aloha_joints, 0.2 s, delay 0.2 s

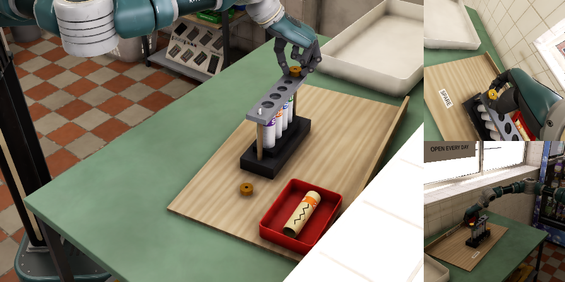R joints 94 48 -95 80 70 -58 41, 691 -243 177, -1 0 -100, 100 -3 -1, 21, tips 14 29 124, 24 64 125, 6 65 124, -10 43 56, -22 42 51. Torso joints 694. Base. Camera 530 -1219 748, -3 79 -61, 100 -1 -5
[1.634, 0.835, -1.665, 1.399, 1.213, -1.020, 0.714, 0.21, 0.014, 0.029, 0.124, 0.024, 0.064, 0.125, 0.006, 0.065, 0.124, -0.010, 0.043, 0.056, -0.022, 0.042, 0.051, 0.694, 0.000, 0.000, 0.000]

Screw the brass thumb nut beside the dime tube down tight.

[1.645, 0.835, -1.659, 1.401, 1.219, -1.036, 0.713, 0.27, 0.015, 0.026, 0.124, 0.024, 0.067, 0.126, 0.006, 0.068, 0.125, -0.010, 0.044, 0.056, -0.021, 0.041, 0.051, 0.694, 0.000, 0.000, 0.000]
